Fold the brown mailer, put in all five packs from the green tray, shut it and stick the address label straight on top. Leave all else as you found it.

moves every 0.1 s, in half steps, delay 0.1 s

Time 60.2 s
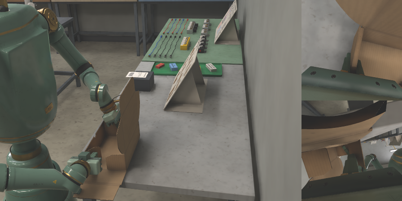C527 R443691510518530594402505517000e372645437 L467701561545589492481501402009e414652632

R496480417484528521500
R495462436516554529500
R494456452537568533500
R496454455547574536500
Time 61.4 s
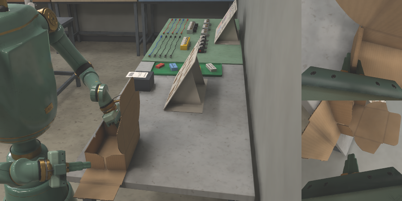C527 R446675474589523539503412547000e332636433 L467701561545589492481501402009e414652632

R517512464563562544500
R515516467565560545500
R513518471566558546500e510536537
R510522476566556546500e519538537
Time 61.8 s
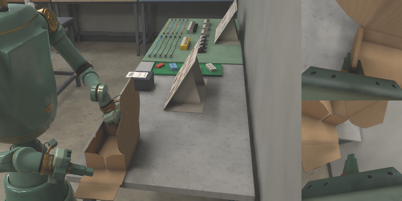C527 R449677466590542513543410491000e331641438 L467701561545589492481501402009e414652632

R507526481566554546500e531536532
R507526483565552548500e542532524
R505526487569550550500
R502526492571548550500
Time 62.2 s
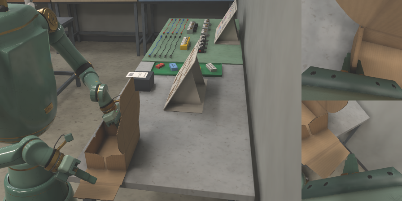C527 R451682462575566507553447434000e337648445 L467701561545589492481501402009e414652632

R498524495570546552500
R497520496569542554500
R495516497571538555500
R494512499572534556500 L499502502496500498500
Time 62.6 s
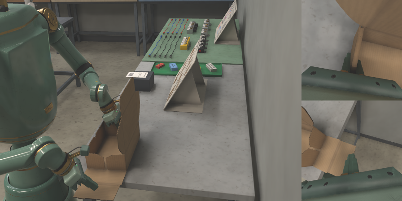C527 R451687461551582525534508406000e349650443 L467701561545589492481501402009e414652632

R492504498573530559500 L502498510491502500500
R495502497571524558500e559478470 L503496520484504501500
R496516500563518549500 L503494524478504502500
R498534504549512537500 L502496526480504503500e499468554
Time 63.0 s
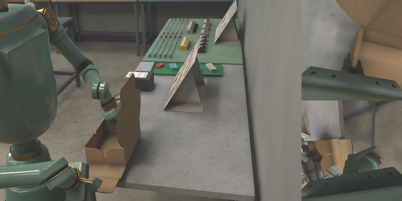C527 R450689461526575561499563422000e362646436 L468701564544588484480492402009e413650637

R500550509527506521500 L502498517487502502500
R501554512
R498536508
L498498499
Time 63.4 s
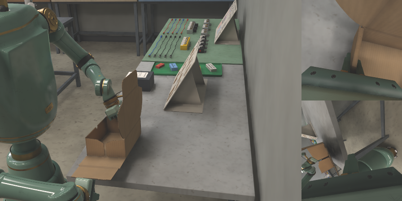C527 R450699463519566573487575435000e370647439 L468701567543587477479485403009e413645644

hold
hold
R504500522
R509498548
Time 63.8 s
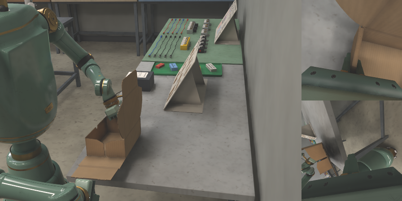C527 R449699463519567572487575435000e370648440 L468701566543587477479485403009e413645644

R511488560496502500500
R510476559489502499500e491512513
R508458549482504500500 L498498499498500499500
R507442538476504499500
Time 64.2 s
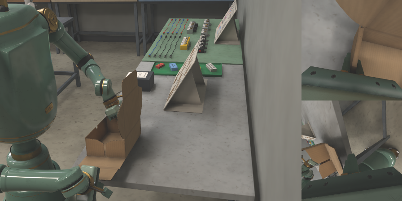C527 R452696476520571568487571430000e369650443 L468701566543587477479485403009e413646644

R508440536470504498500 L500500500504500500500
R507446542465506498500 L500502500512500499500
R508452549462506498500e534496504 L498502499515500497500
R508458554462504498510e548500516 L498500499515500497500
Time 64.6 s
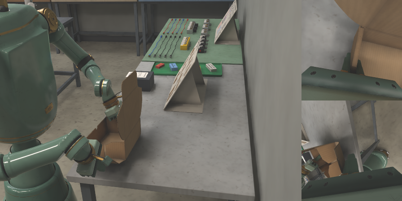C527 R453686483523583551484555418000e370648440 L468701566543588480479488403009e414646643

R511468557463504497507e558504528 L498500499513500498500
R510478559465504498505e562506537 L499500497513500498500
R510486559465502498500e565506548
R511490557465502498530 L500500500
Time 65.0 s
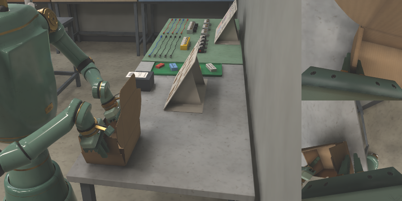C527 R456678496527594522482527406013e381649445 L468701566545589489478499402009e414648639

R507496547471502496500
R504504531478502495532
R500514525483500493500
R500526525486500493513
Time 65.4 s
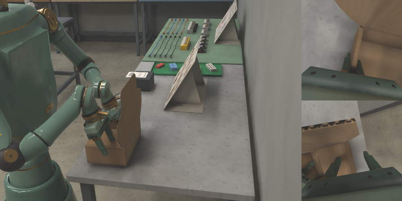C527 R458678504531595501481507402071e392650455 L468701567545589490479500402009e414648639

R501538521489500490500
R501544521491498486500
R501548516494498486500
R500548513496500487489
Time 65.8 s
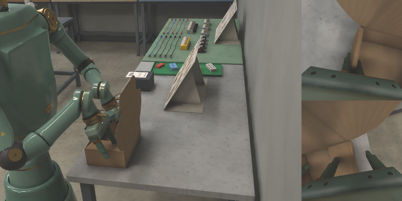C527 R458684508538592493481501402083e391652459 L468701566545589491478501402009e415649638

R499546506498500487500
R497544501499500493469
R501536494
R506526489500498500474
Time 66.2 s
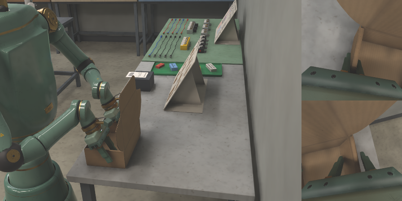C527 R459694510546588491481500402052e388653459 L468701566545589491478501402009e415649638

R505514494 L501498498495500497500
R502506496500500500500
hold
R499504497500500500490
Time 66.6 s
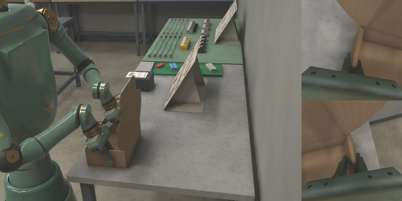C527 R460697509546588492481500402028e388653458 L468701566545589491479501402009e415649638

R499504497500500500490
R501504498497500501490
R500504500497500501490
R500504500497500501490 L499498497
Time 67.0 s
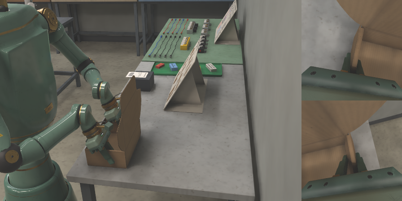C527 R460697509547588492481501402025e387653458 L468701566545589492479501402009e415649638

hold
hold
R497508492497500501521
R498514487
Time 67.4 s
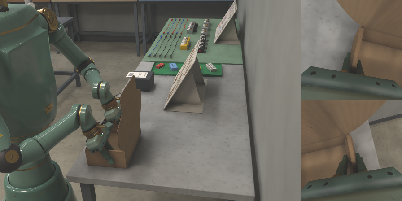C527 R460697509547588492481501402025e387653458 L468701566545589492479501402009e414649638

R498520487
R498518495
R498516499
R498514499e504498497
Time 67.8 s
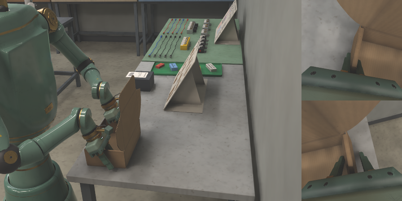C527 R459700507547588492481500402047e387653457 L468701566545589491479501402009e414649638

R498512499
R496512498499502502460
R498510499500502500460
R499510493496502498466
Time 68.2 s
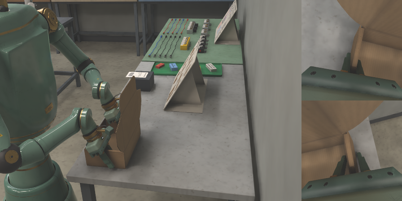C527 R459700508546589493482502402034e387653457 L468701566544589491479501402009e415649637

hold
hold
hold
R499506493
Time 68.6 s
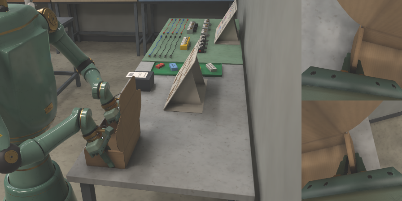C527 R459700508545589493481502402022e387653457 L468701566544589491479501402009e415649637

R499504493
R501502494
R501500494
R500498496
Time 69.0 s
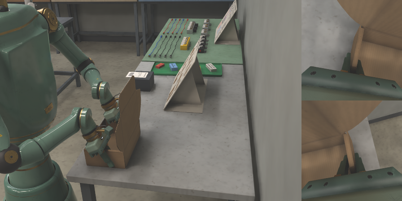C527 R459700508545589492480501402019e387653457 L468701566545589491479501402009e414649638

R502498496
R501498498
hold
hold
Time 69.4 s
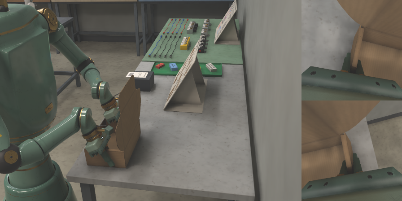C527 R459699507545589491480500402010e387653457 L468701566546588491479501402009e414649638

hold
R501506503501498498497 L500506500497500501510
R501520503 L498512499497500501506
R500526504 L497516501
R499524502500500496507 L497514501
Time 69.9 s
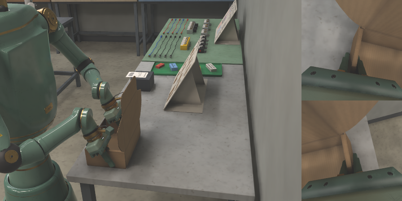C527 R459700507545589491481500402010e388653457 L468701566545589490479500402015e414649638

R499526502 L497516501
R499526502 L499522502
R499528502 L499524502
L499526502
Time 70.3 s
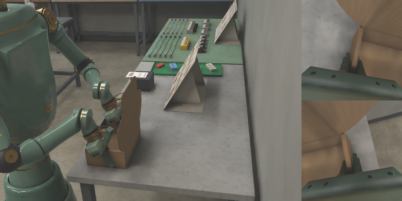C527 R459700507545589491481500402010e388653457 L468702566544589490479499402015e415649638

L501528503
hold
R499526502499500497510
R499520502499500497504
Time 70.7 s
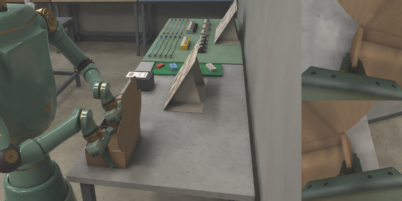C527 R459701507545589491481500402010e388653458 L467702566542590490479499402015e415649638

R499518502 L501528503
R500520500
R500524500
R500526500497500494500 L503526504
hold
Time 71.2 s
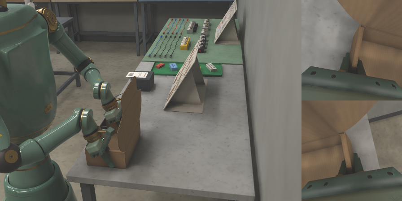C527 R459701507543590493481501402014e388653457 L467702566542590490478499402015e415649638

R501526498
hold
R501526498
hold
R501516498496502491486
R502498501
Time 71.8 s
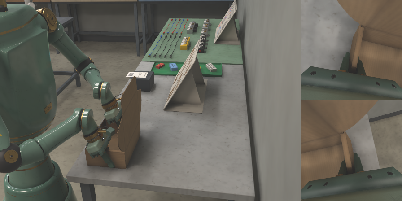C527 R459701507543590493482501402014e388653457 L467702566542590490478499402015e415649638

R503490504497500492500
hold
R504490505
hold
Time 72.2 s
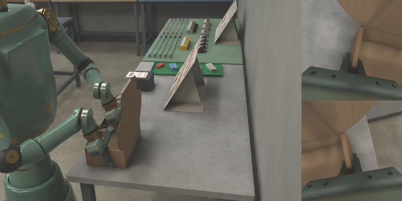C527 R459700507543590490481499402009e388653458 L467702566542590490478499402015e415649638

hold
R504496505
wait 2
R504502505502500492507
R503516504
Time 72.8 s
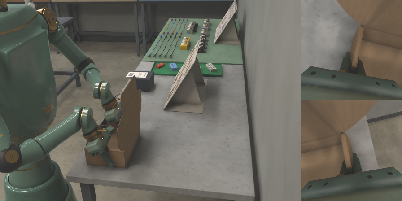C527 R459700507543590490481498402009e388653458 L467702566542590489478499402015e415649638

R501522503502500492500
R498528504503500495507
R498530504
R499530502500498496500
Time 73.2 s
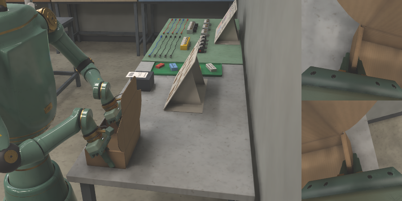C527 R459701507544589491480500402010e387653458 L467702566543590490478499402015e415649638

hold
hold
hold
hold
R499526502500498496510
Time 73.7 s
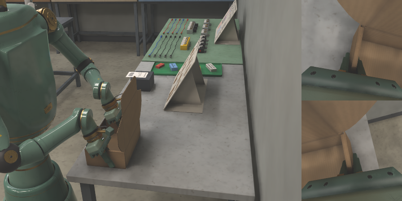C527 R459701507544589491481500402010e387653458 L467702566542590490478499402015e415649638

R499520502500498496504
R499518502
R500516500499500493500
hold
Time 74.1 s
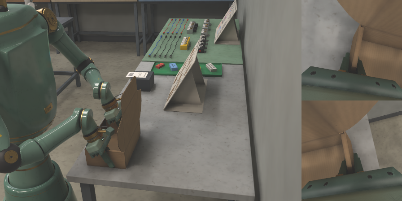C527 R459701507544590492481500402014e387653458 L467702566542590490478499402015e415649638

hold
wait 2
R499510502498500495486 L501514503500498491485
R501502503 L500500500
R500488500 L498488495
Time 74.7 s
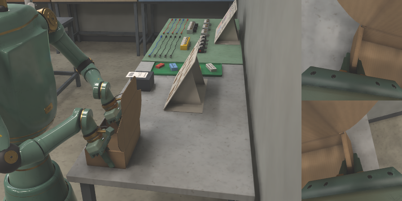C527 R459701507544590491481500402010e387653458 L467702567543590492479501402010e415649638

R498474495 L495472484
R489464478 L488462467
R483466464 L483464455496502498500
R485474465 L483472455496502498500
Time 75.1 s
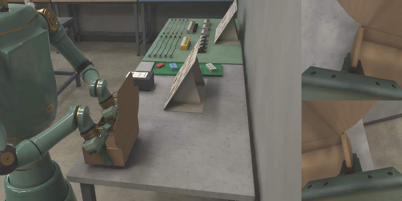C527 R458695503546588491481499402009e385653455 L466696563545589492479501402009e414650636

R487484473 L487482464
R493492487502502501500 L491492477
hold
R498500504
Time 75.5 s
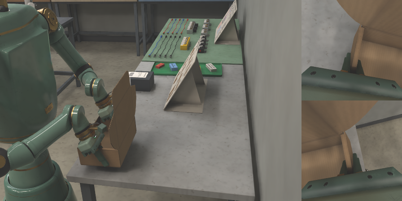C527 R455692498546588490481499402009e382651450 L464693557546589492479502402009e414653630

hold
hold
R500500504 B500504500
B500510500
B500517500
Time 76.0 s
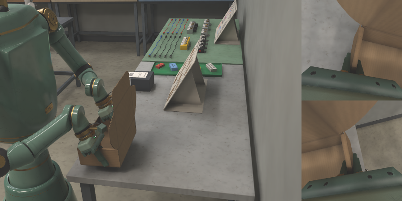C527 R455692498546588490481499402009e382651450 L464693557546589491478502402009e414653630

B500524501
L497498496 B500531501
B500537500
B501543500
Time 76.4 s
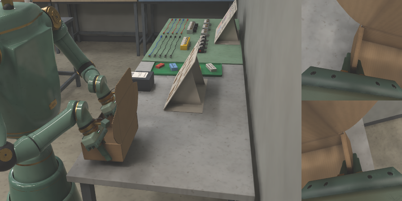C527 R458692508546588490481499402009e384651460 L466693567546589492479502402009e416653640

B501547501
R501500507502500501500 B500550501
B500555500
B500557500
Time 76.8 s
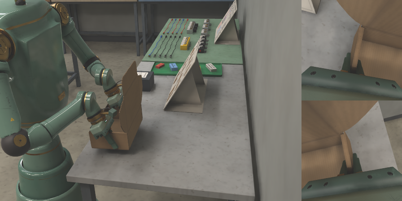C527 R462692528546588491481499402009e388651480 L470693587546589492479502402009e420653659

B500558501
B501557501
B501557501
B500555500
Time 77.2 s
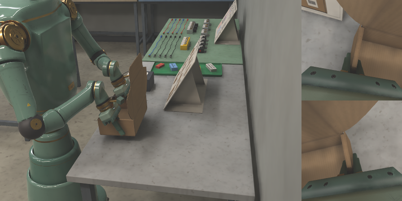C527 R466692549546588490481499402009e393651504 L474693609546589492479501402009e425653684

B500552500
R498498504 B500548501
B500545501
B501539500
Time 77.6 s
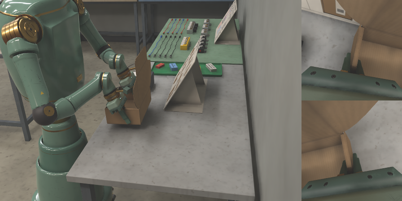C527 R471692572546588490481499402009e398651526 L479693632546589492479501402009e429653706

B501533500
B500527501
B500520501
B500513500
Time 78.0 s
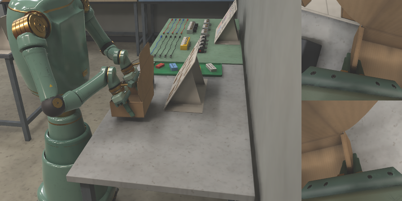C527 R475692589546588490482499402009e401651540 L483693649546589492479501402009e432653720

B500506500
hold
hold
hold
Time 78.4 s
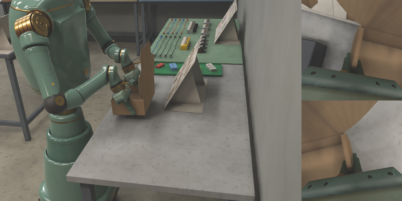C527 R475692593546588491482499402009e402651544 L483693652546589492479501402009e432653724

hold
hold
hold
R488514496504504502500 L492512485496504500500
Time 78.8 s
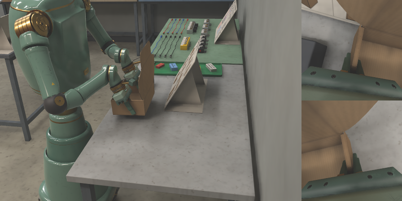C527 R475692592546588491482499402009e402651544 L483693652546589492479501402009e432653724

R480530492504506500500 L490528477494506499500
R483538493 L489536478
R488538501504502500500 L492536485494502499500
R495524506 L496522491
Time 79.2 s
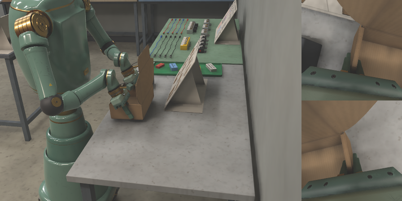C527 R473697590546588490479500402009e399652542 L482699649546588490477501403009e432654723

hold
R498504508503500499500
hold
hold
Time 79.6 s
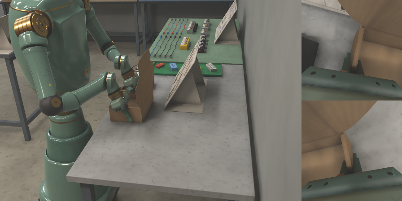C527 R472700590545589490478499402009e398652543 L482701649544589490477501403009e432654722

R498502508504500497527 L497502492495502497527
hold
hold
hold
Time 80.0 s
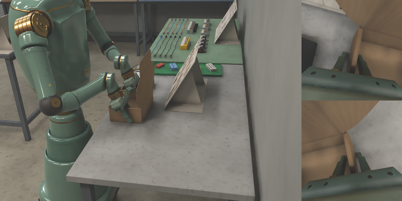C527 R472700591545589491478501402036e398652543 L481701648544589489476500403036e432654722

R500498500 L497498501
R498480499500500500500 L496478503
R495456497 L494452503
R490428497e505496496 L490422506500500500500e504498500
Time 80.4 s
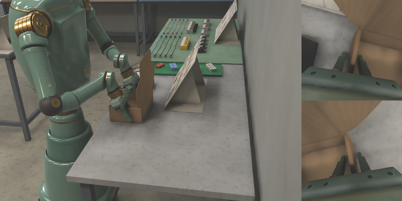C527 R472697591545589491479501402036e398652543 L481698648545589488476499403036e431654723

R488412498499502502500e511496501 L489406512502500501503e508498497
R494404499 L499414540505506503500
R504408502 L509436573506514505505
R509424505 L521458601508520506500
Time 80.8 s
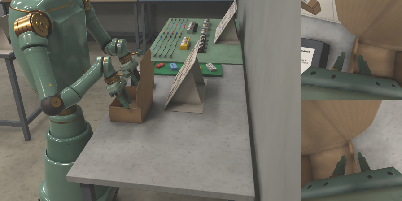C527 R470679591545589491478501402036e399652543 L480680654543589488473500404044e432653725

R510444503 L530474620509522509505
R506470501 L534484626509522509500
L535486627508524506505
R501498498 L538486626508524506500
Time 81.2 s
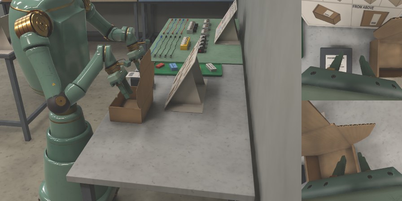C527 R471669591545589491478501402036e404652547 L486675680535593487458503409054e433638747

L539488624507522508505
L541490625507522508500
L542490623508522506504
L542488623508524506500
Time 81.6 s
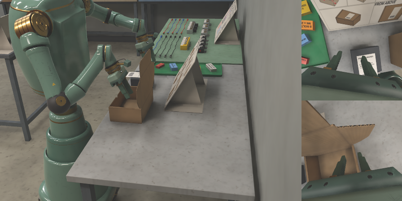C527 R471669591545589491478501402036e404652548 L495673707527595486443504418063e429617764

L542488623510524507505
L541490625510524507500
L538488626510524507505
L534486629510526507500
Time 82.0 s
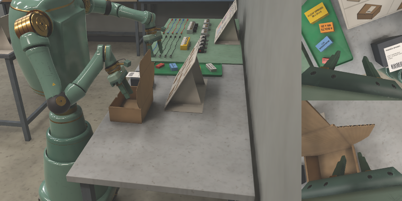C527 R471669591545589491478501402036e404652548 L503671730520597487431505428068e428605769

L530482628511528508500
L524478627511530508500
L517474628512532511500
L505470624514534512500
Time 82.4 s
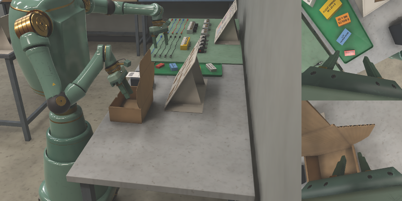C527 R471669591545589491478501402036e404652548 L510666762510599490415504447073e431605768

L498468616514534512500
L493472591513528509500
L494480560511520506500
L495488531507510504500
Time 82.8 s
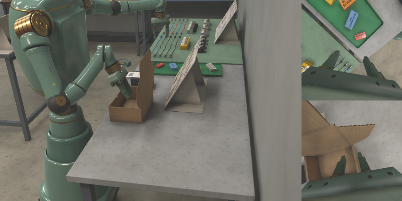C527 R472669591545589491478501402036e404652548 L510659784501600496406500467073e439606764

hold
L500500500
L500500500
hold
